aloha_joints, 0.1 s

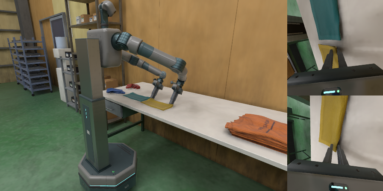R joints 55 49 -84 78 -91 96 -61, 442 -414 832, -59 -1 -81, 81 0 -59, 18. L joints 64 -17 -108 41 112 -84 -35, 442 -177 832, -59 0 -81, 81 0 -59, 18. Torso joints 855. Base. Camera -738 -1289 1356, 66 69 -30, 72 -69 -1
[1.124, -0.296, -1.884, 0.714, 1.961, -1.466, -0.609, 0.14, 0.952, 0.861, -1.469, 1.365, -1.594, 1.682, -1.066, 0.14, 0.855, 0.000, 0.000, 0.000]

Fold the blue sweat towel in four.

[1.153, -0.291, -1.868, 0.728, 1.965, -1.484, -0.598, 0.17, 0.980, 0.861, -1.460, 1.365, -1.586, 1.707, -1.065, 0.17, 0.855, 0.000, 0.000, 0.000]
